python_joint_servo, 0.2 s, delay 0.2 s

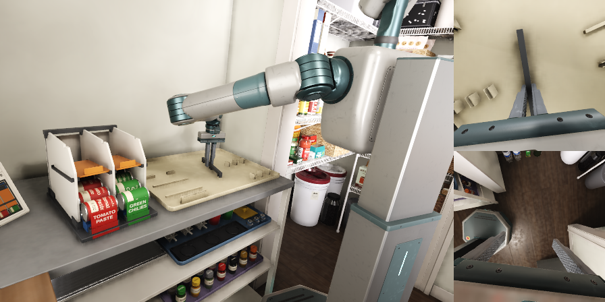R joints 21 110 -54 139 -102 56 -139, 278 -498 142, 0 0 -100, 0 -100 0, 128. L joints 61 47 -76 93 -110 83 48, 611 319 22, 0 0 -100, -6 100 0, 13. Torso joints 764. Base. Camera -527 752 467, 87 -40 -29, -39 -92 10
right.servo_j([0.366, 1.912, -0.937, 2.431, -1.780, 0.974, -2.434])
right.gripper.move(0.128)
left.servo_j([1.059, 0.820, -1.321, 1.624, -1.927, 1.456, 0.843])
left.gripper.move(0.013)
torso.move(0.764)
base.move(0.000, 0.000, 0.000)

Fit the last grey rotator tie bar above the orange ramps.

left.servo_j([1.074, 0.826, -1.316, 1.638, -1.915, 1.475, 0.846])
left.gripper.move(0.000)
